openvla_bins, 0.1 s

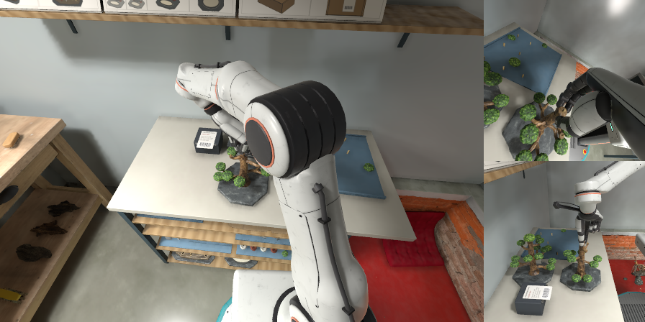R 7 -45 776, 2 63 78, 96 20 -19, 16, tips 20 47 176, 34 84 178, 9 83 178, -15 61 80, -31 60 72. Base. Camera 786, 0 -65 -76

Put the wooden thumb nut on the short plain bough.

129 128 128 128 156 159 2 128 128 128 128 128 128 128 128 128 128 128 128 128 128 128 128 128 128
